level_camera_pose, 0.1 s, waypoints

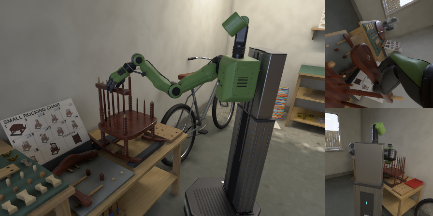R -273 407 1213, -49 82 30, -55 -2 -83, 29, tips 15 23 125, 25 66 126, 6 67 125, -11 44 56. Base. Camera 838, 1 39 92, 100 -3 0
R432602553451582530445498417029t500500500i500500500m500500500r500500500 B500500500

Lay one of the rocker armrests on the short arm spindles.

R432608553453582531444499417014t503530490i498483495m499489496r500499500
